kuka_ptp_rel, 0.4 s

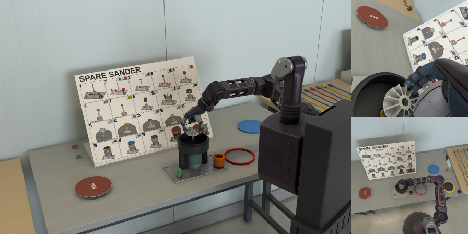R joints 97 37 -88 109 73 -66 48, 509 -18 178, -3 5 -100, 87 50 -1, 45, tips 12 8 105, 19 66 105, 5 65 105, -8 36 47, -18 35 43. Torso joints 611. Base. Camera -564 1095 952, 66 -63 -42, -70 -71 -4

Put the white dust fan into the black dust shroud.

PTP_REL {A1 -0.43, A2 0.05, A3 -0.16, A4 0.03, A5 -0.49, A6 0.26, A7 0.05}
GRIP(29.8)
